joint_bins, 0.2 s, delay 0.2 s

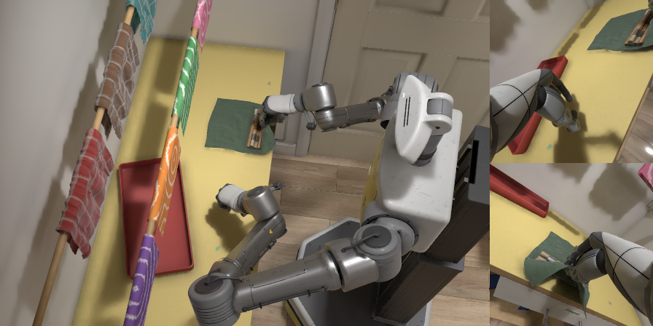R joints -8 34 -25 142 -2 -74 38, 463 -258 818, 25 2 -97, 96 6 25, 0, tips 19 51 132, 26 61 135, 6 57 134, -11 55 132. L joints 75 49 -108 135 16 -69 103, 488 58 813, 0 0 -100, -93 38 0, 10, tips 17 -32 122, 18 -70 123, 7 -47 80, -11 -43 71. Torso joints 675. Base. Camera 265 745 2441, 13 -46 -88, -96 -27 0

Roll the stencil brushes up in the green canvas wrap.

145 129 130 123 149 103 131 1 128 128 128 128 128 128 128 128 128 128 128 128 128 128 128 128 128 128 128 26 128 128 128 128 128 128 128 128 128 128 128 128 128 128 128 128
